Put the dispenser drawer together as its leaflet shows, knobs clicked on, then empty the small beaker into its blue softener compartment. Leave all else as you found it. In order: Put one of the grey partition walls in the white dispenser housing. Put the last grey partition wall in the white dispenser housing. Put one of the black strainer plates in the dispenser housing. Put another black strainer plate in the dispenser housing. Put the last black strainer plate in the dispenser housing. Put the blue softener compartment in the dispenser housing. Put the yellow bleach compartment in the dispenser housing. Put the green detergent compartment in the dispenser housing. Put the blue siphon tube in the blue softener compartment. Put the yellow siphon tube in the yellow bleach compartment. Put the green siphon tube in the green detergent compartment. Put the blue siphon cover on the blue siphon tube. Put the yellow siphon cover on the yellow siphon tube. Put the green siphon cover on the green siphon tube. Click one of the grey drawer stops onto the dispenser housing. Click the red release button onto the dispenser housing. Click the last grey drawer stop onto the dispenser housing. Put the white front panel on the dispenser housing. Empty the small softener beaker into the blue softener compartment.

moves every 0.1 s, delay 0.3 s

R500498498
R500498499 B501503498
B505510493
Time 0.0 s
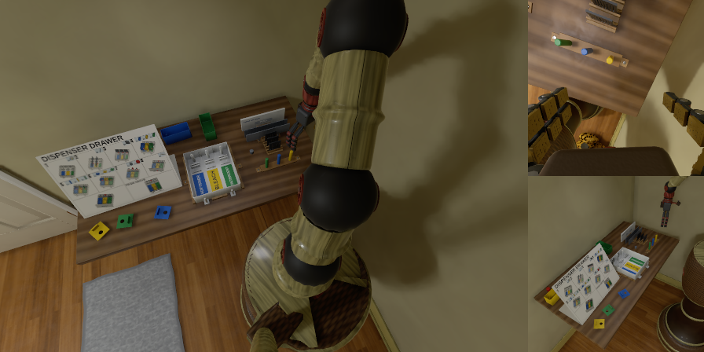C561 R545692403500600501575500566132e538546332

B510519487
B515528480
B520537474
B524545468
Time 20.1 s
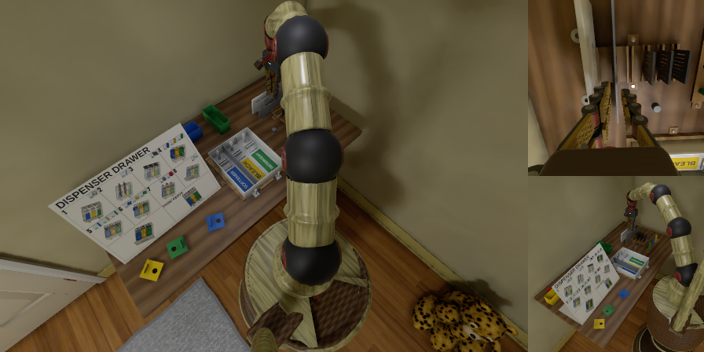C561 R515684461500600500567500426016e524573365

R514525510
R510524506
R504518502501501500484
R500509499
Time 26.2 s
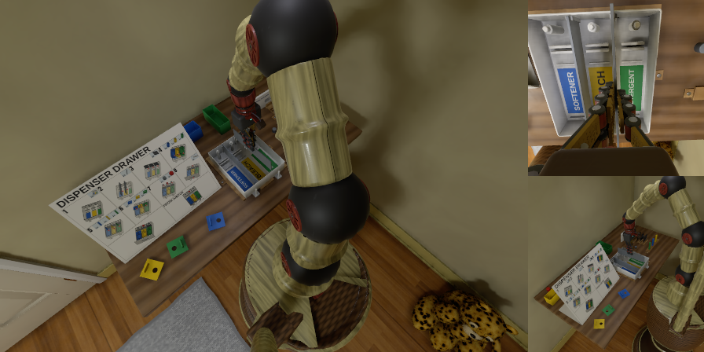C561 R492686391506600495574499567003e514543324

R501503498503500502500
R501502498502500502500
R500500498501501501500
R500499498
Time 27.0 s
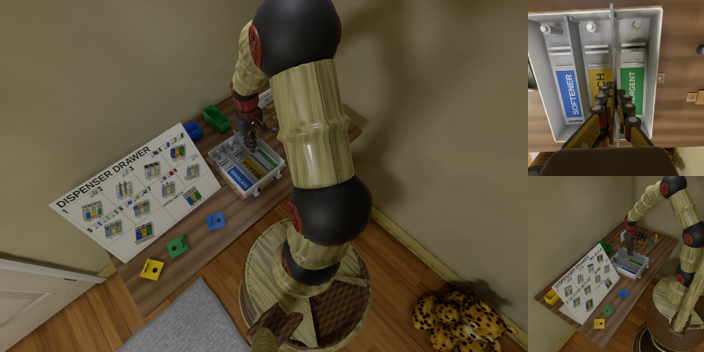C561 R493688391502600498574500567003e515543324

R501502499501500501500
R501502499
R502501499501500501500
R501499499
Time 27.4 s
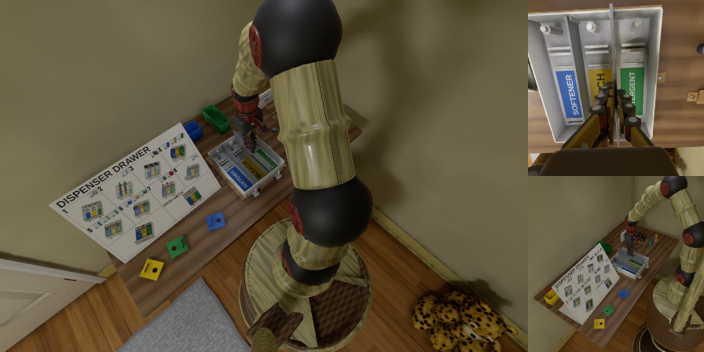C561 R492689390502600499575499566003e515543323

hold
hold
R501504499
R501509499
R501514499
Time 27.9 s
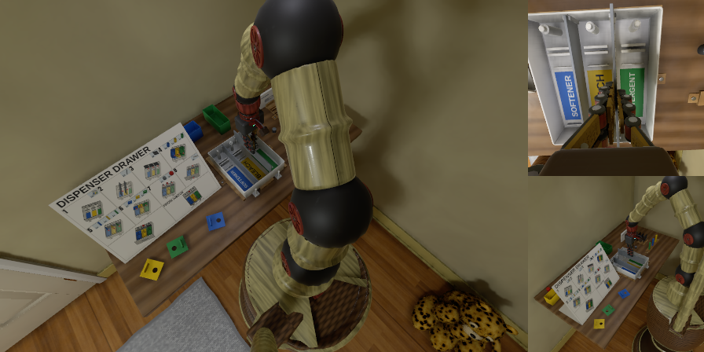C561 R493689391501600500575500567003e516543323

R500515500
R500514499
R500510499
R501504499
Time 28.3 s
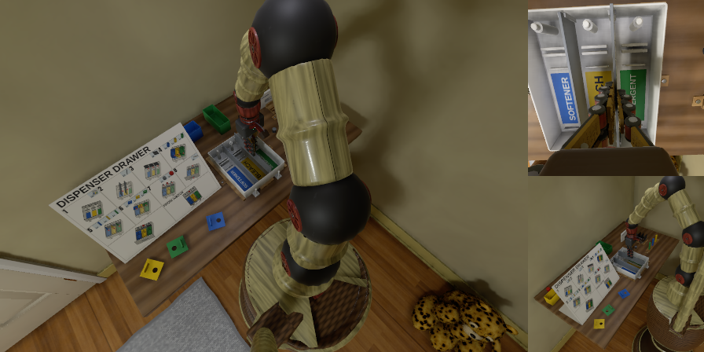C561 R493694391501600500575500567003e515545326

hold
hold
hold
R500500499500500500510
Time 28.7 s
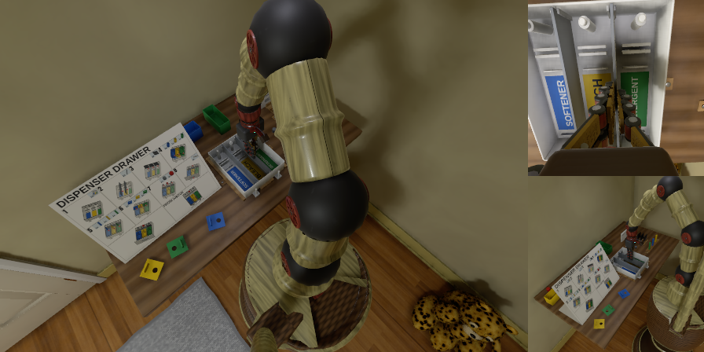C561 R493698391500600500575500567003e514547329

hold
hold
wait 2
R501497498
R501490498
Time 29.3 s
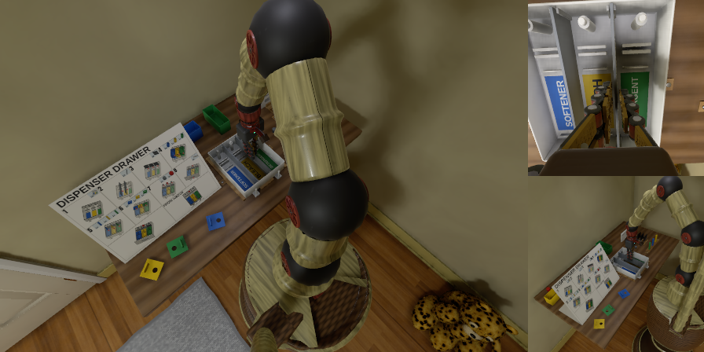C561 R493699391500600500574500567015e514548329

R501482500
R502478503500498500500
R504479506500495500500
R509484516500489500500
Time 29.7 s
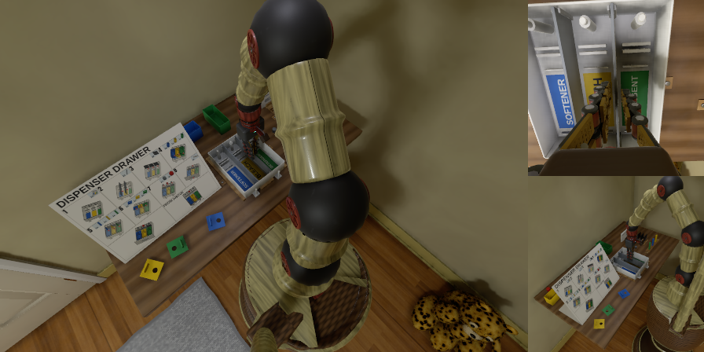C561 R493697390500600500574500567016e514547328

R516491525500482500500
R524495537499475500500
R529495547500468500500
R533494553500464500500
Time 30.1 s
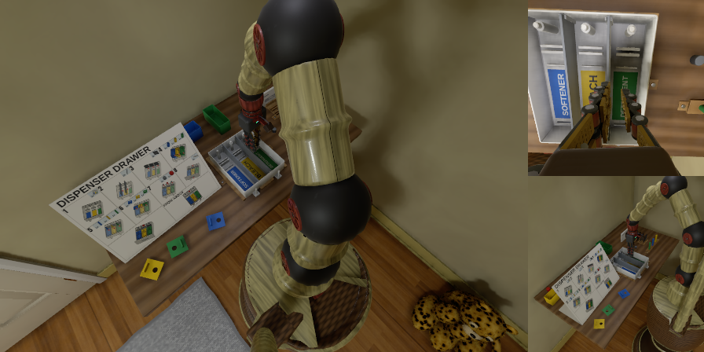C561 R496689396500600500566500575016e516544326

R535494555500461500500
R536493557501460500500
R536494556501460500500
R535494555501461500500
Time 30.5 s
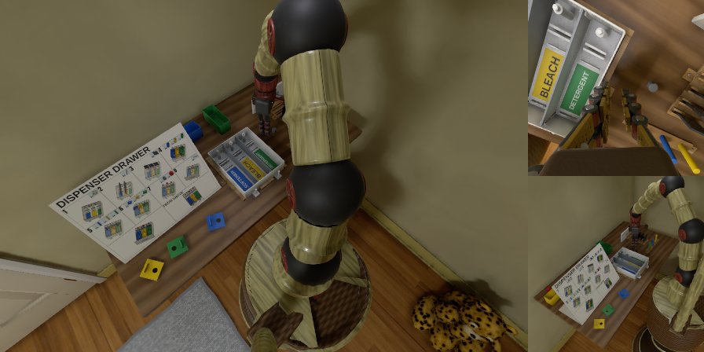C561 R508688416500600499524501597016e521549336

R533493553501462500500
R529494547502467500500
R524495538502473500500
R516496526501480500500
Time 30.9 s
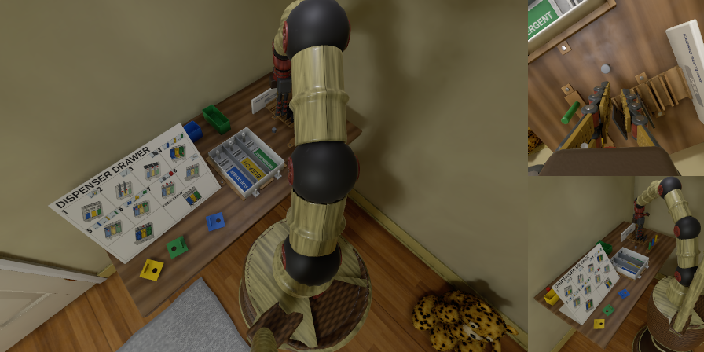C561 R523686440500600499467501594016e527558350

R510496516501487500500
R504497506501494499500
R501497501
hold
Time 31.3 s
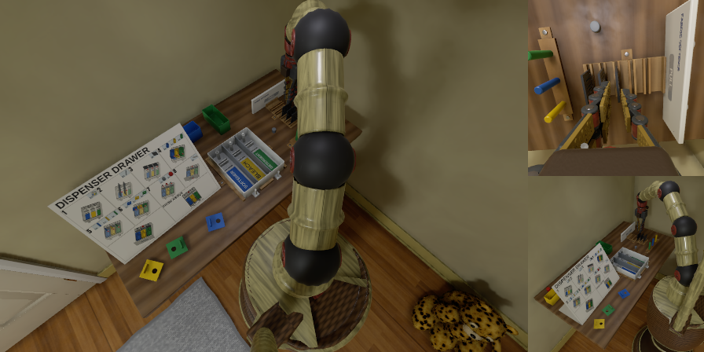C561 R532684454500600499436501576016e532568360

hold
R498504497
R497509495
R496516494
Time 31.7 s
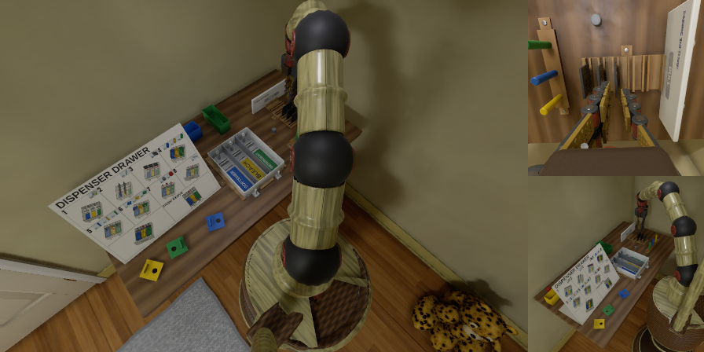C561 R533684456501600500433501574016e532569361

R496518495
R497517495
R499512497501500501484
R500506498
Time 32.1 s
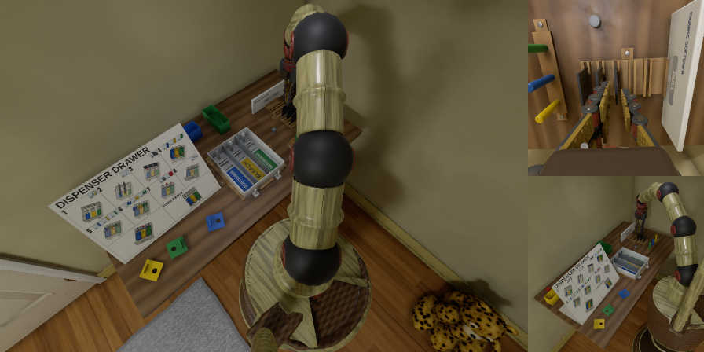C561 R532690455501600500433501575016e532570362

R500502498500500500500
hold
hold
R500498499
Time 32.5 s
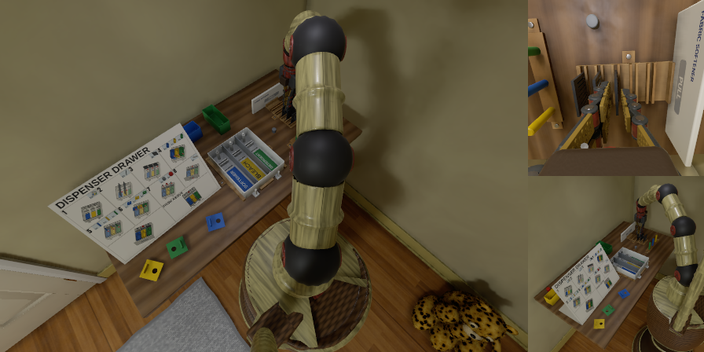C561 R531695454500600500433500575016e532572363

hold
hold
hold
hold
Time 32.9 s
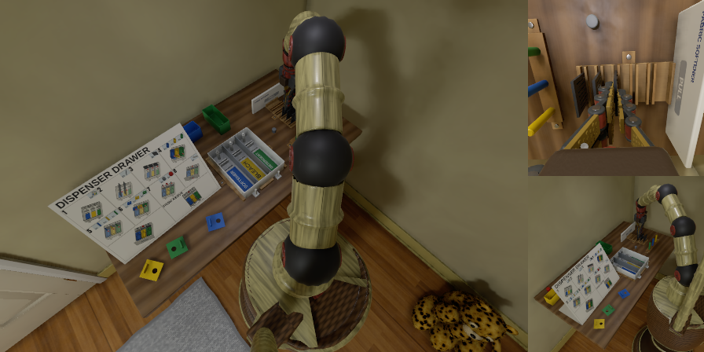C561 R531695454500600500433500575003e531572363

hold
hold
hold
R499498498
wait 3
R500490499
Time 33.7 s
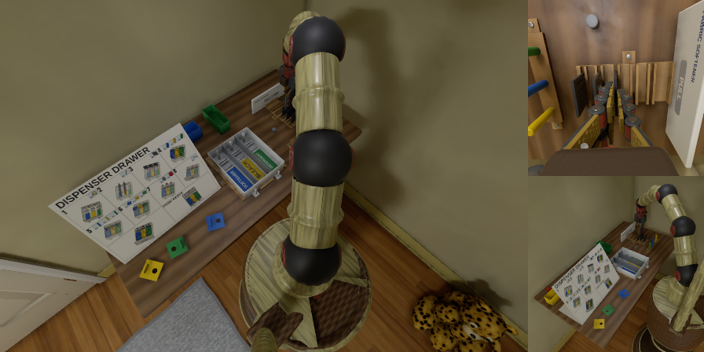C561 R531695454500600500433500575003e531572363

R500481498
R498475496
R494476492
R487481486
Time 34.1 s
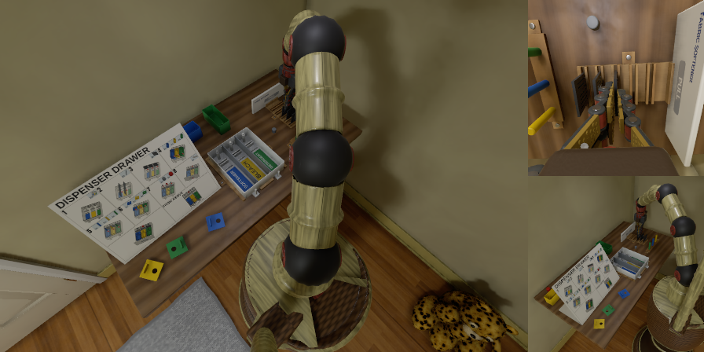C561 R531693454500600500433500575003e531572363

R479485478
R469487468
R462485461
R457484456
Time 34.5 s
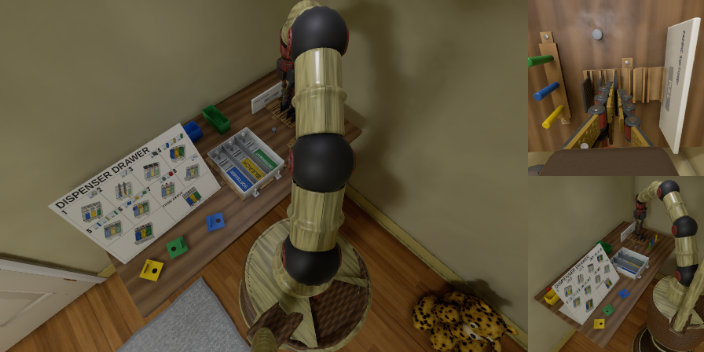C561 R527685450500600500433500575003e530566358

R455484453
R454486453
R454490453
R454493453
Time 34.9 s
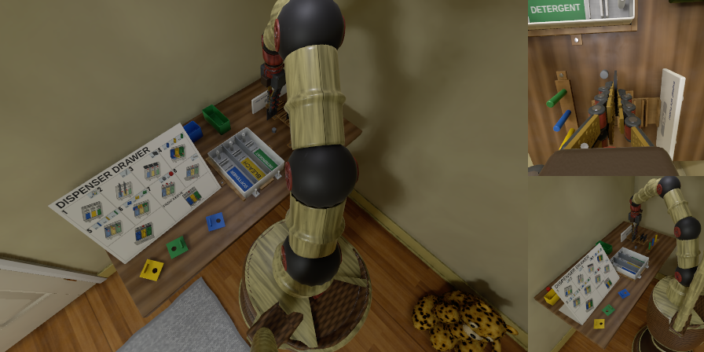C561 R511679434501600501433500575003e523555347

R453496452
R453498452
R454501452
R456502454
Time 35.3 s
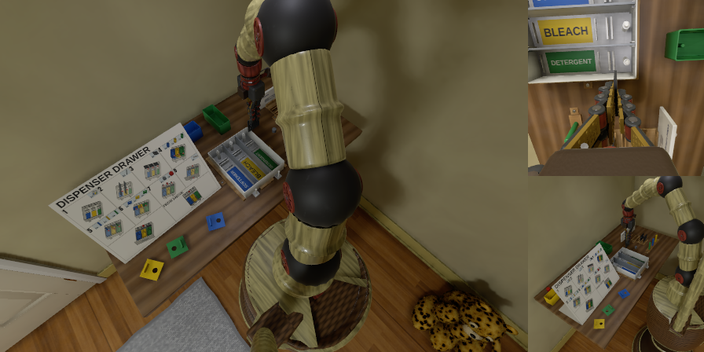C561 R491676414501600501433500575003e516547333

R460502459500500501500
R467502467
R476502475
R485504485
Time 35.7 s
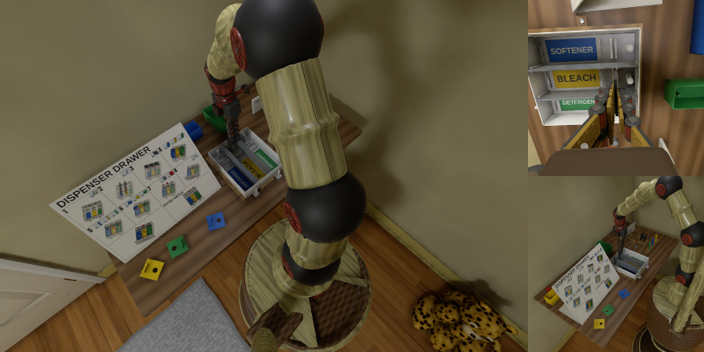C561 R472677395501600501433500575003e510543323

R493505492
R498503497
R500500499
hold
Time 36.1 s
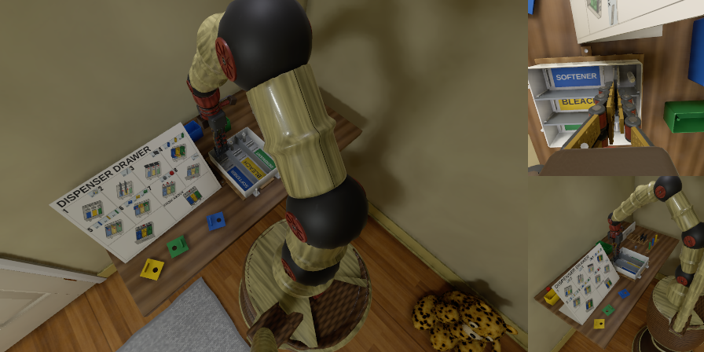C561 R463679386500600501433500574003e506542318

hold
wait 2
Re495499507
hold
hold
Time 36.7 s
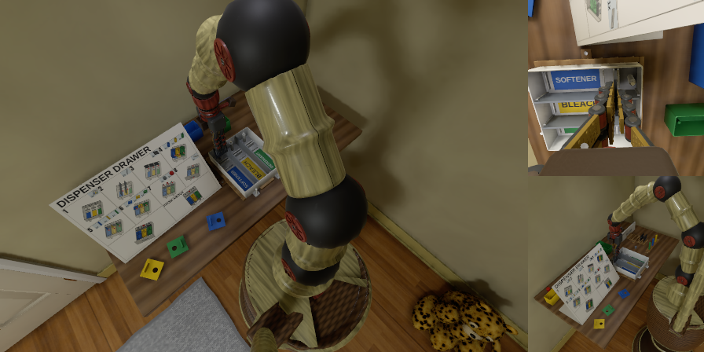C561 R463680385500600500433500575003e506542318

hold
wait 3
R502499500
hold
hold
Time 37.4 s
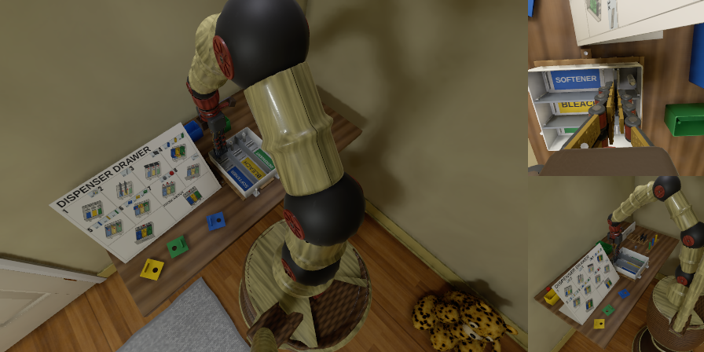C561 R463680385500600500433500575003e505542318

R501498500
hold
R501499500
R500504499
R500509499
R500515499500500499500
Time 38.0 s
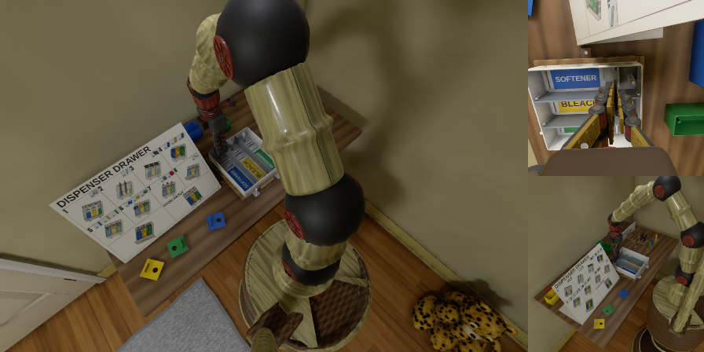C561 R463680386500600500433500575003e506542319

R501517500
R501516499
R502512499
R501508499
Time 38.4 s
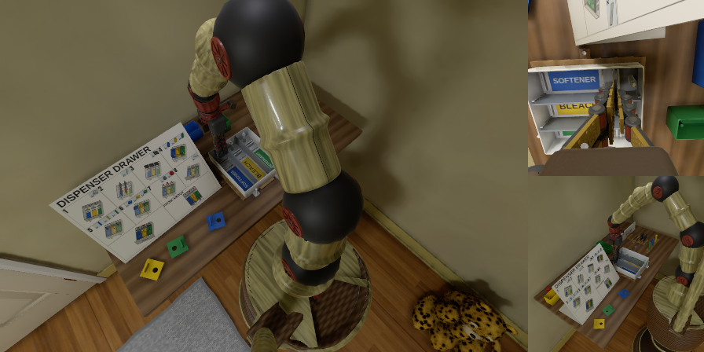C561 R463684386500600500433500575003e504543321

R501506499
R501504500
R501503500
hold
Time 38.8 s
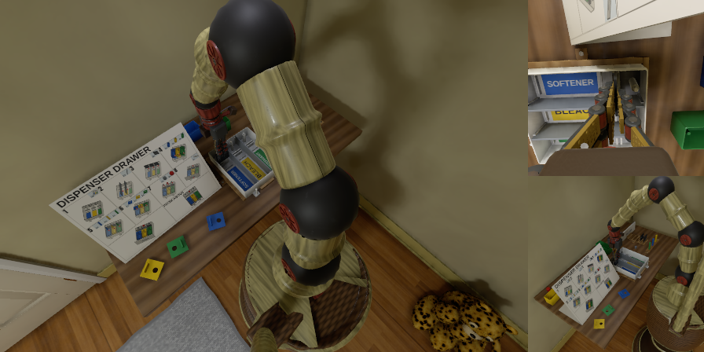C561 R463690386501600500433500575003e502546323

R500499500
hold
R499499501
R500501500
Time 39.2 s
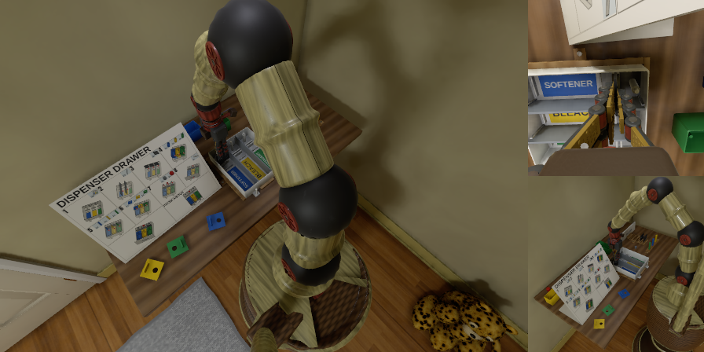C561 R463692386501600500433500575003e502547324

R500502500
hold
hold
R501498500
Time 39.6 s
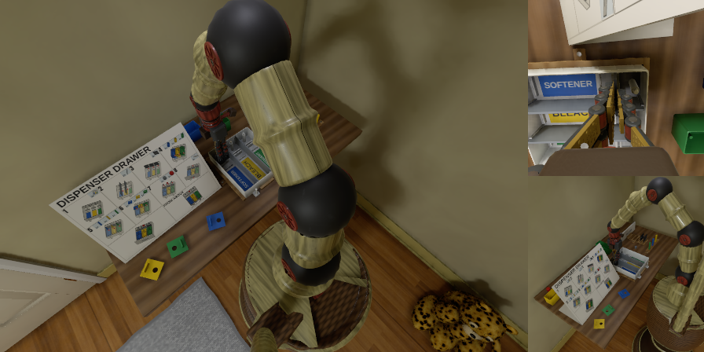C561 R462692386501600500433501574003e501547325

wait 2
R501502499
R501505499
R501507499
R501506499
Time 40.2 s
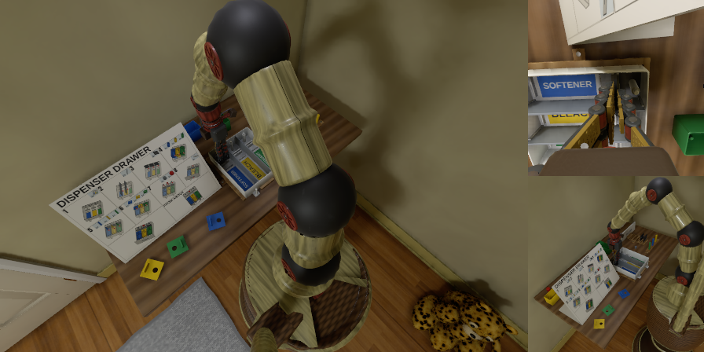C561 R462693386501600500433501574003e501547325

hold
hold
R501501499500500500510
R501501499500500500509
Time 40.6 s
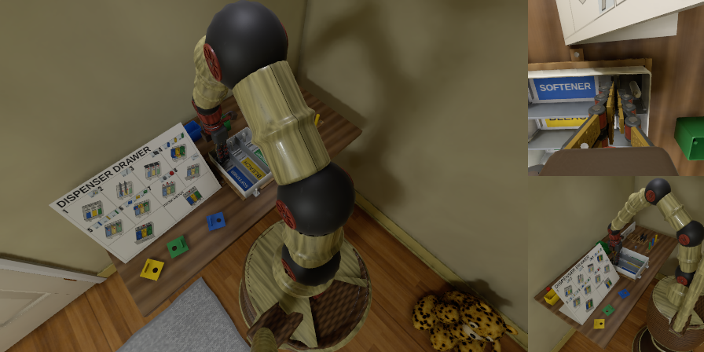C561 R463696386501600500433500574003e500549326

hold
hold
hold
R501498500
R501490499
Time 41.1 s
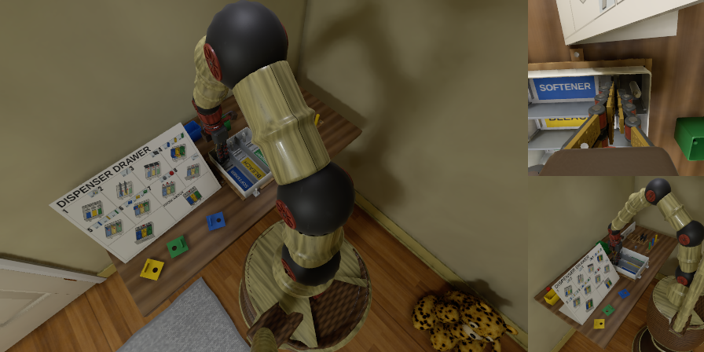C561 R462696386500600500433500574005e500549327

R501483499
R503478501
R507479504
R513485510
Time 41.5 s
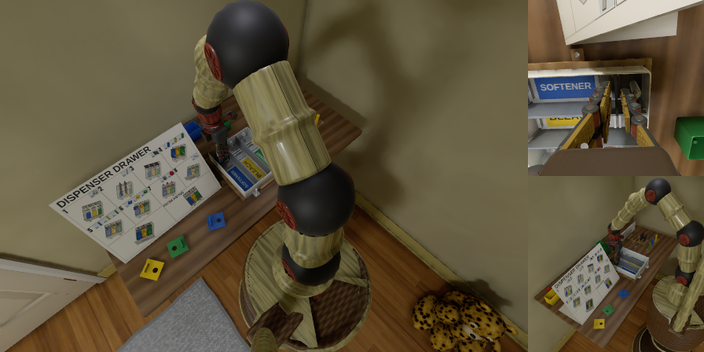C561 R463694386501600500433500575015e501548326

R521492517
R531496526
R539497533
R545497538
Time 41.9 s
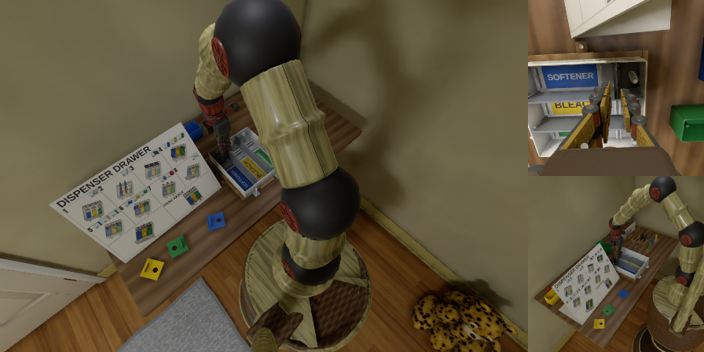C561 R466687389500600500433500574015e504545324

R549497540500500500500
R550497542
R550497541
R550497542
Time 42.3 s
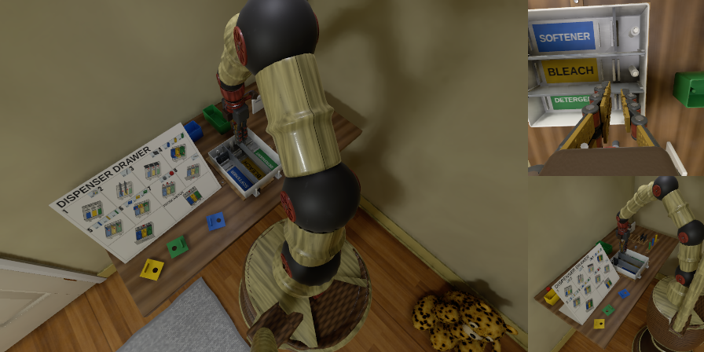C561 R483686403500600500433500574015e510547330

R550496542
R550496541
R550496541
R549497540
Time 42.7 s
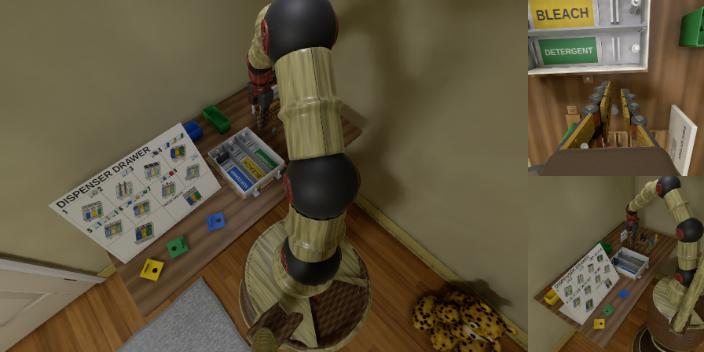C561 R504686421500600499433500574015e519551340

R546497539
R540497533
R532497527501500500500
R522497518
